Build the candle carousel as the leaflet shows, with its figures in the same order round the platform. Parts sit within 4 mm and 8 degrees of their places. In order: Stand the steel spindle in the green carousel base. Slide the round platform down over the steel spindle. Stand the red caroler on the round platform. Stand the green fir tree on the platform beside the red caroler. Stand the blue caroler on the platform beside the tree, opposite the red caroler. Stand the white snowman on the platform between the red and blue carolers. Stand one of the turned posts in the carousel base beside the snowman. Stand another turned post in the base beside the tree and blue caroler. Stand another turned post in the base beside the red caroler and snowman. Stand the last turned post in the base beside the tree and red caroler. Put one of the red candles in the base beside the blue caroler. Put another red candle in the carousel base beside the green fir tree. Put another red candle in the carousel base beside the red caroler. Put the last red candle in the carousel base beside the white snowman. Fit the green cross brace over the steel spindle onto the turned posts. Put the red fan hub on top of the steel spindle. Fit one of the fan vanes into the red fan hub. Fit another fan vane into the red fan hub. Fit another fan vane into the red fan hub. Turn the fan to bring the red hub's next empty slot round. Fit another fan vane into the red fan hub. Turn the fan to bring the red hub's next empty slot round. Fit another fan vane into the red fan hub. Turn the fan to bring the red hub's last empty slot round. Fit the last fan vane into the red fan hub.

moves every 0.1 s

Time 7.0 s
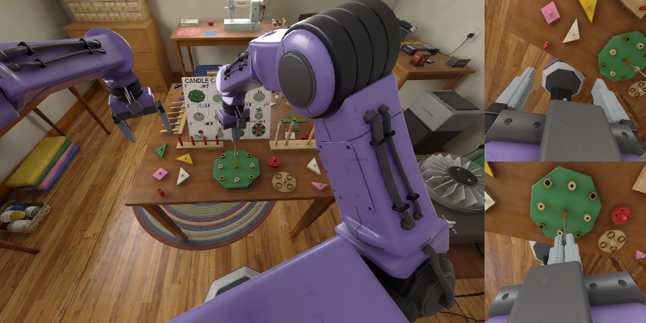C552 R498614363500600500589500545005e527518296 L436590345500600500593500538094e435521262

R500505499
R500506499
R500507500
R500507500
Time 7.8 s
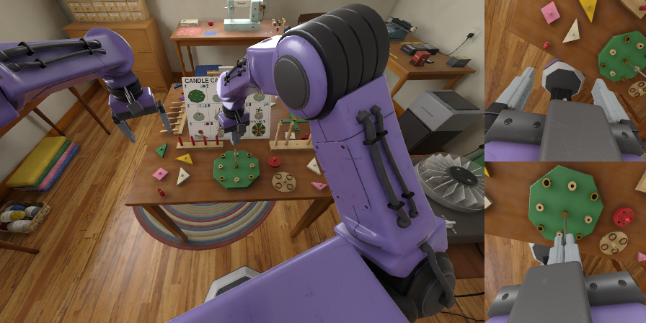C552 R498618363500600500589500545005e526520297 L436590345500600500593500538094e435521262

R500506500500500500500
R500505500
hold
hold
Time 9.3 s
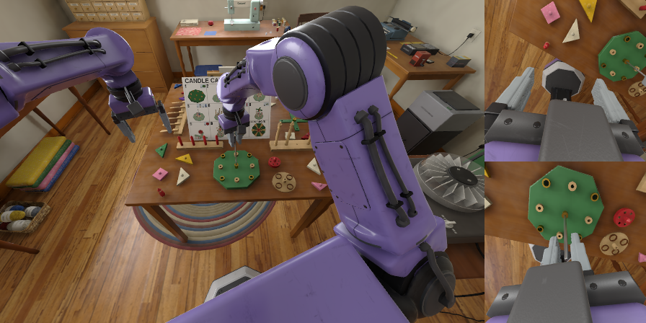C552 R498619363500600500589500545020e526520297 L436590345500600500593500538094e435521262

R500491500
R502481499502499501500
R507467498505498503500
R519459495509497505500
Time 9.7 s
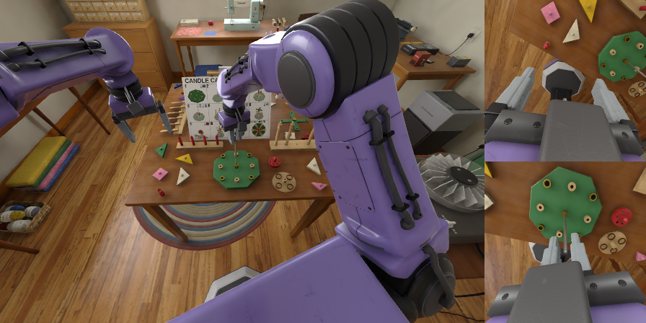C552 R498616363500600501589500546020e528517295 L436590345500600500593500538094e435521262

R535457490512497506500
R550463485513497507500
R560472481512497507500
R562483480510497506500
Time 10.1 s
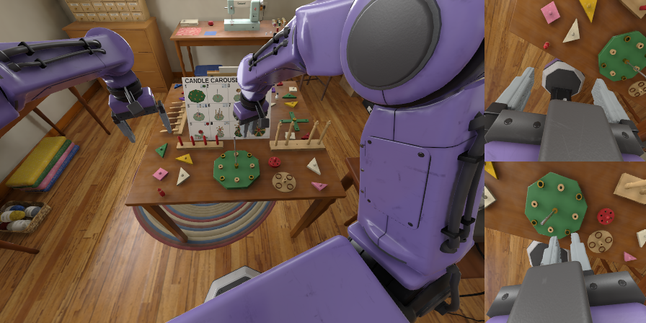C552 R511602360492598515587500549020e539506283 L436589345500600500593500538094e435521262

R556493481508497505500e522483464
R549500482506497504500e481495462
R545504485507498504500e456503465
R548510486510497505500e460506474
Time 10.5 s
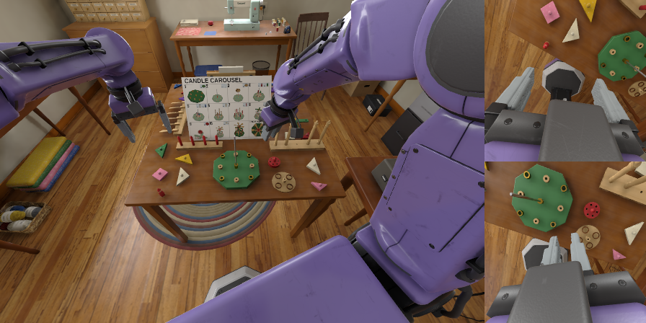C552 R528601353485596522586501552020e540502271 L436589345500600500593500538094e435521262

R551519486513497507500e486502490
R551534487515496509500e527495510
R546546489514496509500e563492527
R534549491512497507500e583496535
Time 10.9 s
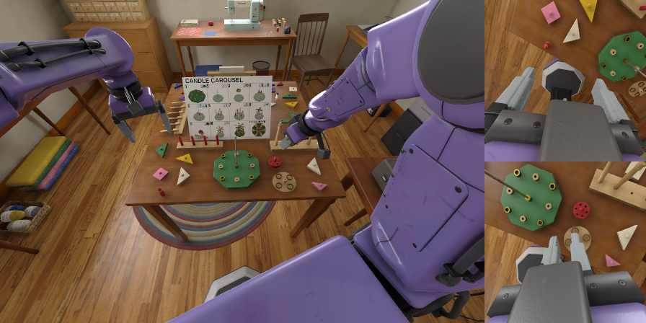C552 R541607350477591534584501555020e544501272 L436590345500600500593500538094e436521262

R522547493509498504500e589505536
R512543494507498503500e583513534
R507543494505497503514e556519539
R504547495505497504500e513524549
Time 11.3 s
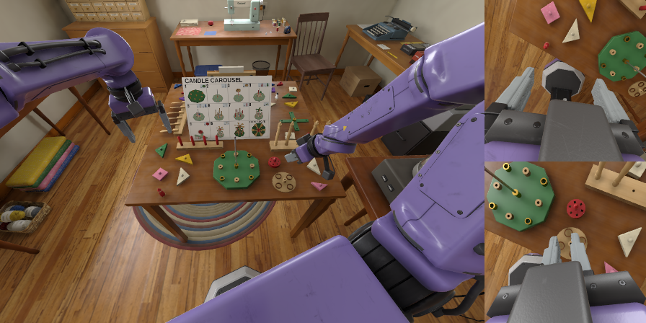C552 R548623348469585543582501557021e569504283 L436590345500600500593500538094e435521262

R503551498506498504500e479529559
R503551501508498504500e464536563
R502549503509498504500e464543562
R501541502508498504500e472541551
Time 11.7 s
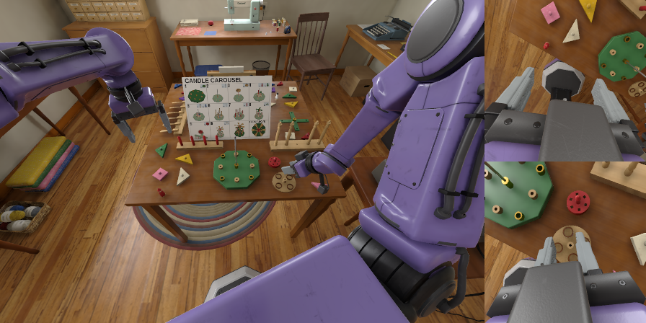C552 R549637347464581546581502559034e562514301 L436590345500600500593500538094e435521262

R501531501506499503500e481535537
R500519501504499502500e489523522
R500510500
hold
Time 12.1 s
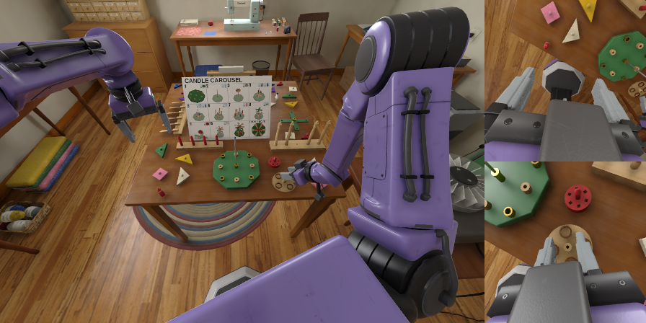C552 R549647348461577551580500560034e557522311 L436589345500600500593500538094e435521262

hold
hold
R499505500
R499511501
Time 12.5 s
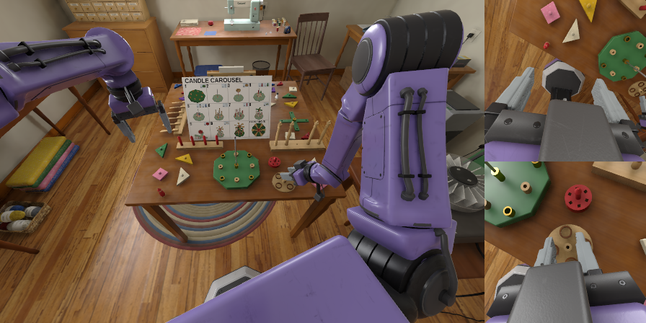C552 R549648348461577551580500561034e557523311 L436589345500600500593500538094e435521262

R498520501501501500500e494521516
R498527501e488528520
R499526501e488528519
R499521500500500500500
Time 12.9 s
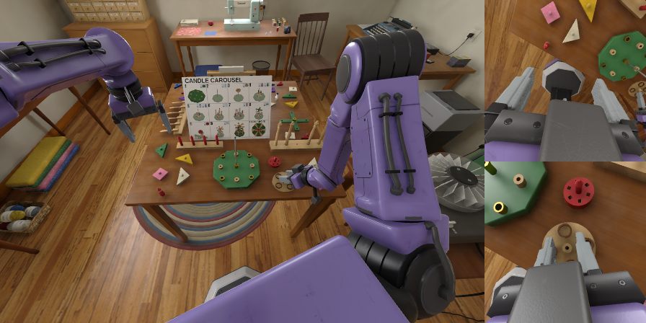C552 R549655348462577552580500560034e555530317 L436589345500600500593500538094e435521262

hold
R500506499
hold
hold
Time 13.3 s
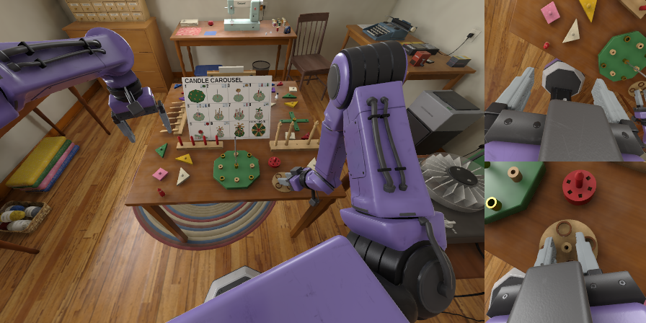C552 R549658348461577551580500560034e554533319 L436589345500600500593500538094e435521262

hold
R500500500500500500474
hold
hold
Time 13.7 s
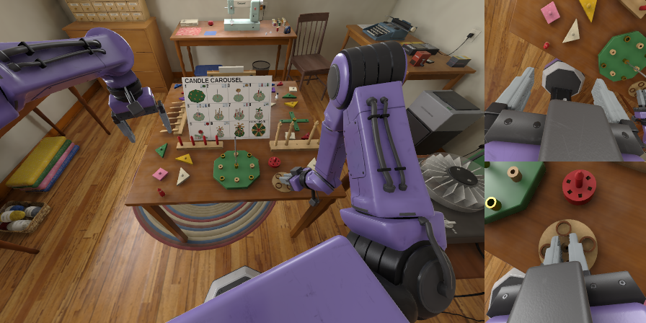C552 R549658348461577551580500560015e554534319 L436590345500600500593500538094e435521262

hold
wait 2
R500493500
R500485500
R500468500500499500500
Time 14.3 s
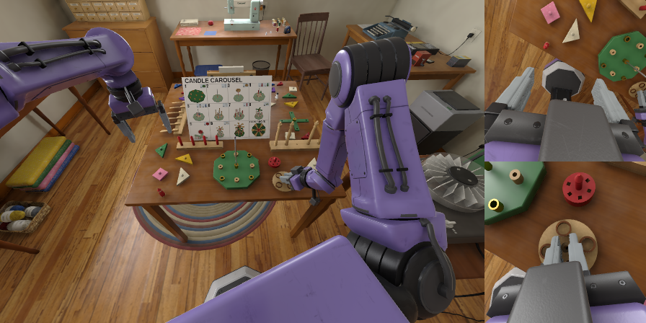C552 R549656348461577551580500560015e554532318 L436590345500600500593500538094e435521262

R499453500500498500500
R499438500500497500500
R498430500500497500500
R493426501500497500500
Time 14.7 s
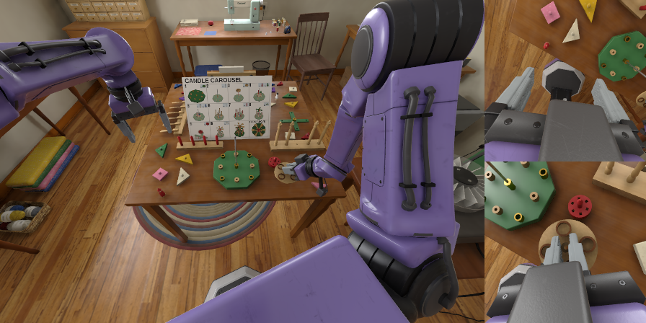C552 R548637348460577550578500562015e552517305 L436590345500600500593500538094e435521262

R485427504500496500500
R473432508500496500500
R461438512500496500500
R450446516501497500500
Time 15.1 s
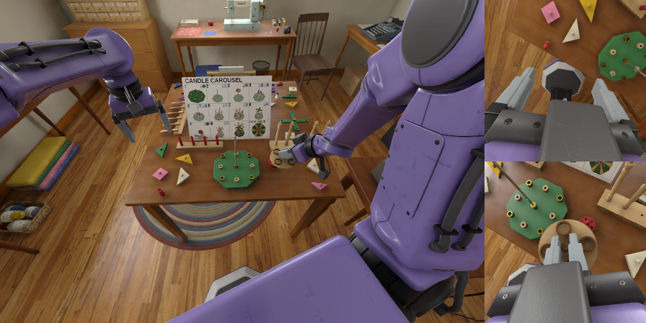C552 R541618350458577548576500565015e547504284 L436589345500600500593500538094e435521262

R443453518501497500500e475492458
R437461520501497500500e473498470
R434467520500497500500e474502480
R431473520500497500500e486502491
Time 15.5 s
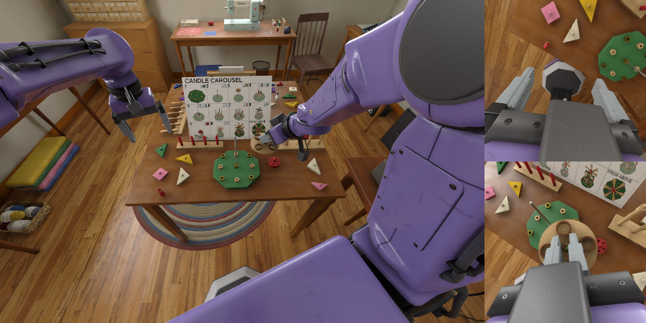C552 R520604357457577547574500568015e539502272 L436590345500600500593500538094e435521262

R431477520500497501500e495502501
R436484519500497501500e499503510
R444492517500497501500e501504517
R460501512501497501500
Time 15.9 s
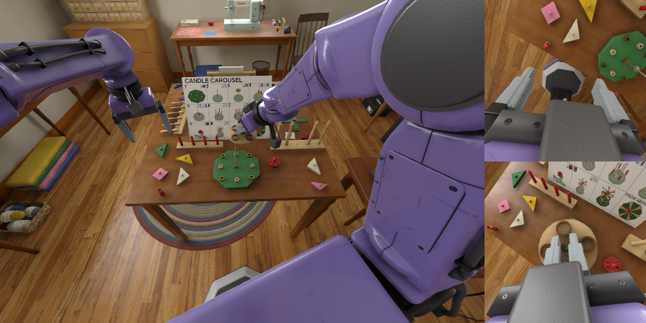C552 R501599363455577546571500570015e537503273 L436590345500600500593500538094e435521262

R475507508
R488508503
hold
R499502500
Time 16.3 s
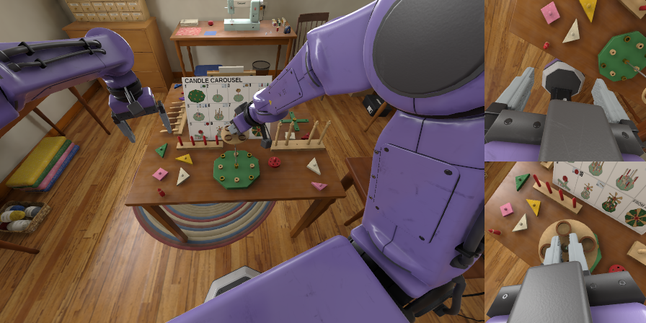C552 R496602364454576546570500571015e538504278 L436590345500600500593500538094e435521262

hold
hold
R500501500
R500503501499500499500
R500505501
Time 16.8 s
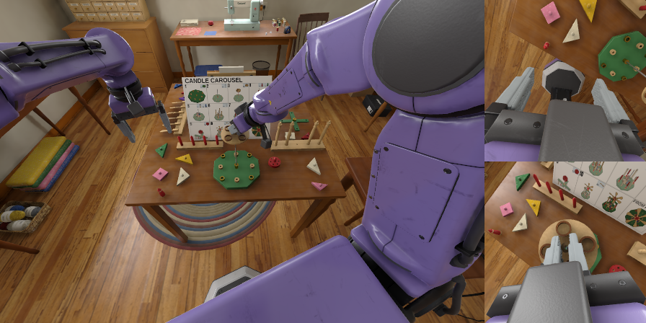C552 R496602364454576546570500571015e538505278 L436590345500600500593500538094e435521262

R500506501
R500506500
R500506500
R500506500
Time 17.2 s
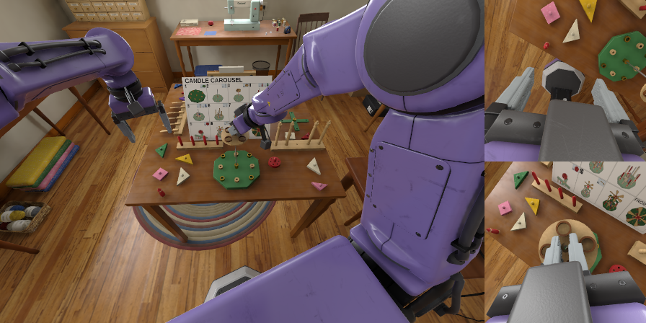C552 R496604365455577545570500571015e538505280 L436590345500600500593500538094e435521262

R500507500
R500506500
R500506500
R500505499
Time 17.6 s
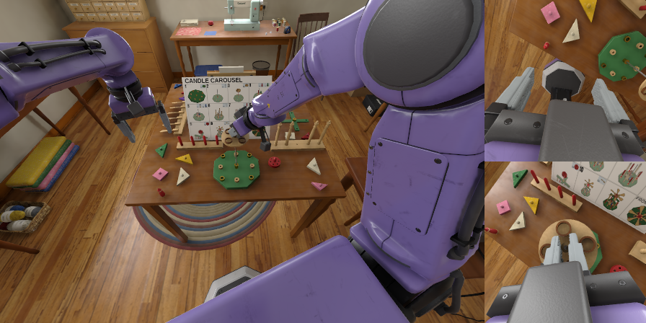C552 R496606365455577545570500571015e539506282 L436590345500600500593500538094e435521262

hold
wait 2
R500500500
hold
hold
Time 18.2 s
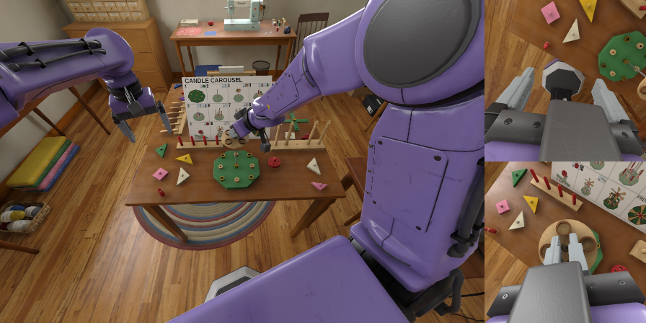C552 R496607365455577545570500571015e539506282 L436590345500600500593500538094e435521262

R500506500
R500514500e500504510
R500526500e500509520
R500537500
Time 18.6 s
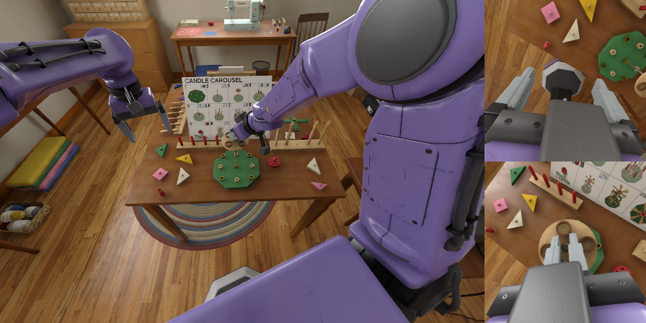C552 R496610365455577545570500571015e539507285 L436590345500600500593500538094e435521262

R500546500
R500550500
R501551500
R500550499
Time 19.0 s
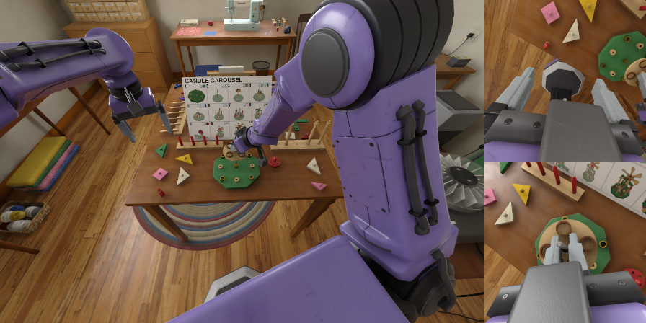C552 R496627365455577545570500571015e532514293 L436590345500600500593500538094e435521262

R501550499e475532524
R500549499e482532526
R501543500
R501535500
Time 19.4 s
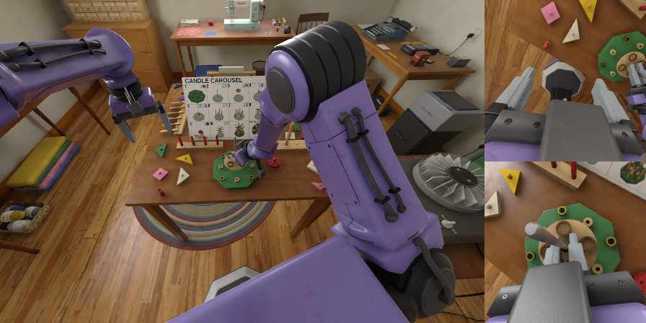C552 R496642365455577545570500571015e525524301 L436590345500600500593500538094e435521262

R501525500
R500517499
hold
hold
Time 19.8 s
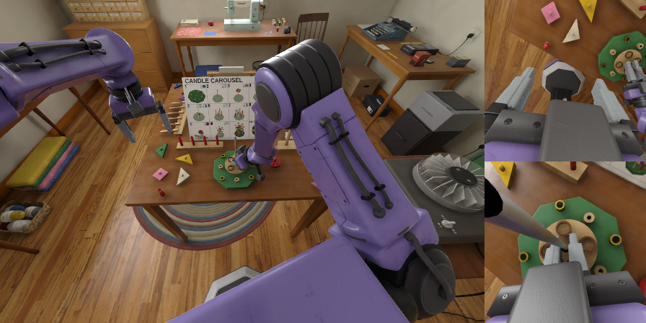C552 R496648365455577545570500571015e522529304 L436590345500600500593500538094e435521262

hold
hold
hold
R500500500500500500512 L498504498501501501500
L495510495503502501500
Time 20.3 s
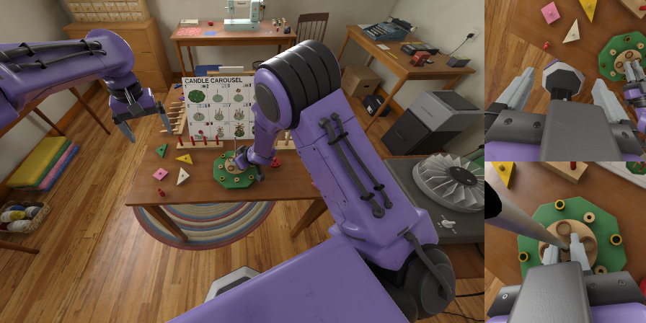C552 R496648365455577545570500571027e522529304 L436590344500600501593500537094e435521262

R500494500 L490520490507503503500
R501488499499500499500 L485530485510504504500
R506478494496501495500 L480542481513505505500
R513471488492502492500 L478548479515506505500
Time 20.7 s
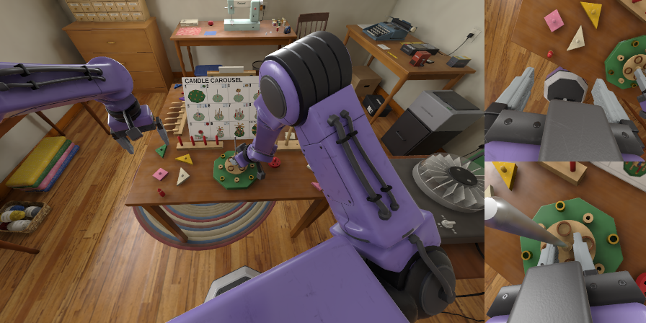C552 R497644364457579544571500571027e523527302 L431600340496599511594500533094e434516257

R519468483491502491500 L480547481515507505500
R523468481492502492500e558464492 L484542484513506504500
R525470479492502492500e582470500 L487538487512506504500
R525472480493502493500e614486513 L489535489511505503500
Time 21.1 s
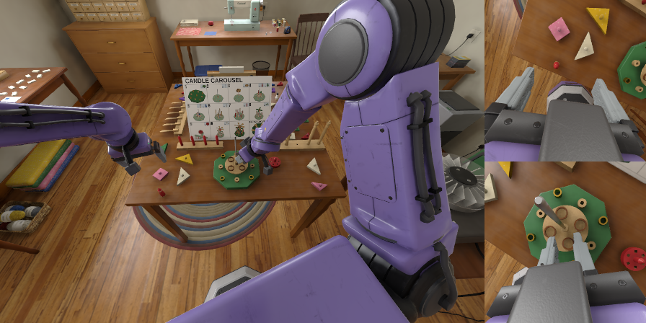C552 R504634357465587536572500569027e539515299 L426614336493596526596500527094e433513253

R523473484494502493500e624503516 L491532491511504503500
R522475485494502493500e609513511 L493530493510504503500
R522477484492502493500e580513501 L494529494510504503500
R525474482490502492500 L493532495511505503500
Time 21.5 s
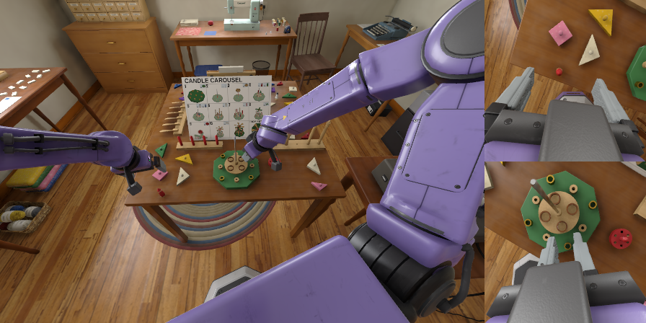C552 R511626353473591532574499567027e571516302 L423623333492593537598500522094e432514253

R533467480488503490500 L492540496514506503500
R538462479486503489500e556509479 L494543497516506503460
R537465481487502490500e549511482 L497536498513505503460
R532472484489501492500e543516488 L499526499510504502465
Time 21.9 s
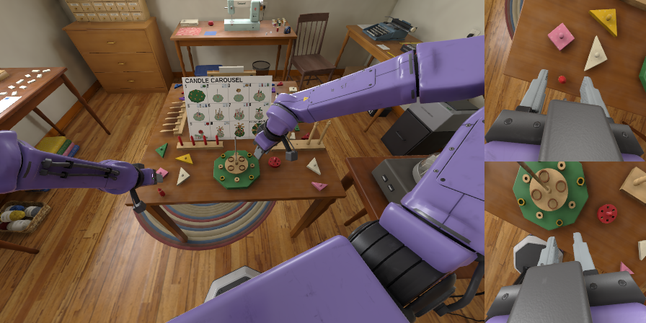C552 R522615347483596521576499565027e589518296 L422636333492586550599500516054e435518259

R526477488491501493500e551540502 L500518501507503501500
R520483493494502495500e548548508 L499517500506503501500
Re534540508 L499513501505502501500
R508496501
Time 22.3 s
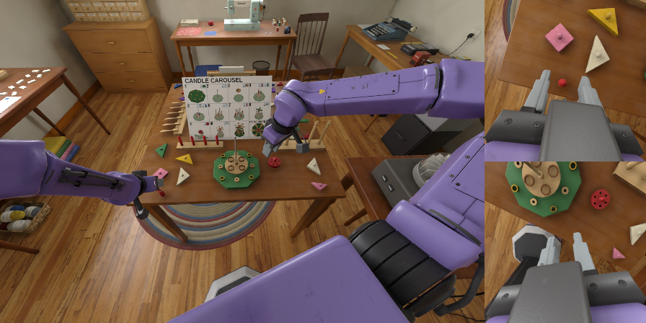C552 R528610345488598515577500564027e603529296 L422641333492583556599500513039e437521263

L500503500
R501499500
hold
L500500500
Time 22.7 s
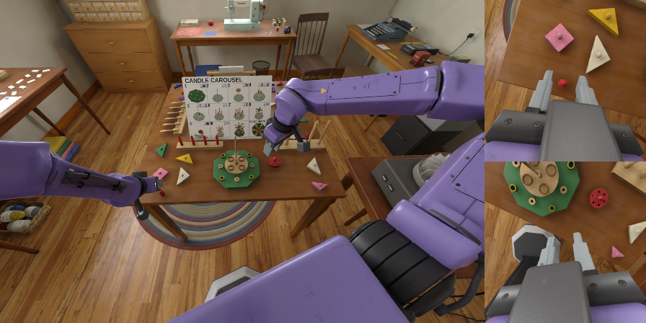C552 R529610345489598515577500563027e605531297 L422641333492582557599500513039e438522263

hold
hold
hold
hold
L500505500
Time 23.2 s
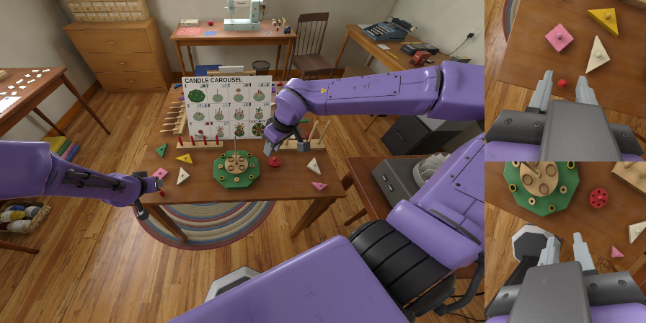C552 R529610345488598515577500563027e604531297 L422641333492582557599500513039e437522263

L501512500501501500500
L501524500502501500500
L501533500
L501539500
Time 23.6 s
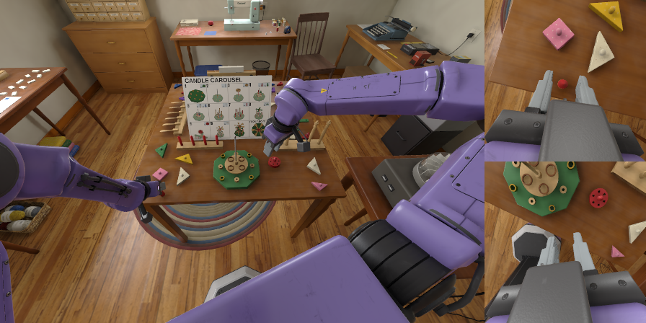C552 R529610345488598515577500563027e604531297 L422648333493581558599500513039e438526267

L501539500501500500500e498530521
L501532500e494525516
L500523499
L499513499
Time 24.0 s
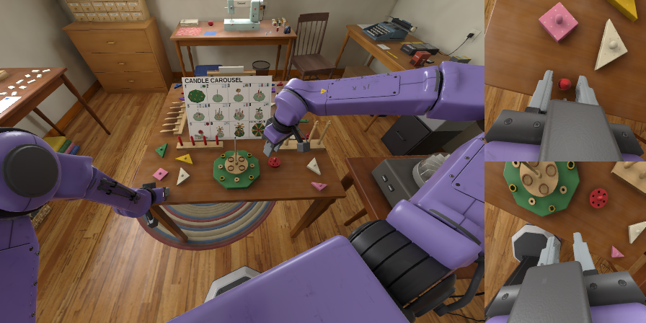C552 R529610345488598515577500563027e604531297 L422658333493581558599500513039e437535272

L500507499
L500502500
hold
hold
L500500500500500500471
